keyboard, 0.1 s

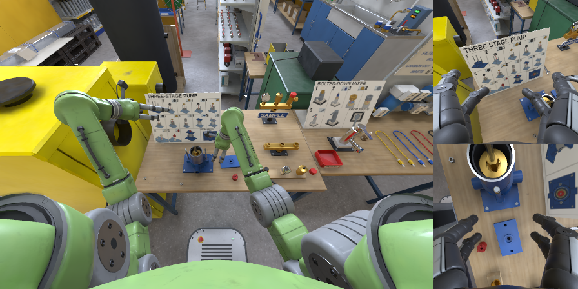R 7 626 397, -21 98 6, 13 -4 99, 94, tips 19 -55 146, 18 55 146, -18 55 147, -18 -55 146. L -283 407 462, 26 64 72, 94 0 -34, 126, tips 18 85 141, 18 -84 142, -18 -39 147, -18 39 147. Base. Head 0 55. Camera 753, 0 82 57, 100 0 0

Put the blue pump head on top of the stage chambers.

R> d18 f12 w1 k1 q3 l3 L> x1
